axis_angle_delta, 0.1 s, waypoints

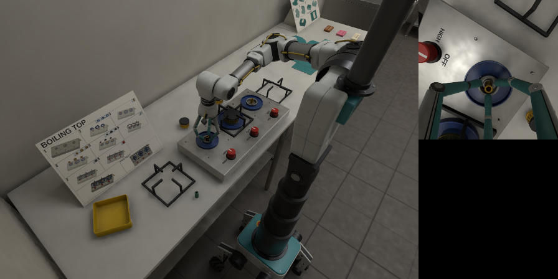R 431 20 88, 1 1 -100, 100 0 1, 28, tips 0 -20 199, 18 10 200, -17 10 199. Base. Camera -93 636 946, 43 -52 -73, -76 -65 1

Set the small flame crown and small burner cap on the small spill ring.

position: 0.1 0.0 1.7; rotation: -0.55 0.71 -0.44 0.7; gripper: 2.9; thumb: 0.0 -0.2 0.0; index: 0.2 0.1 0.0; middle: -0.3 0.1 0.0
base: 0.0 -0.1 0.0
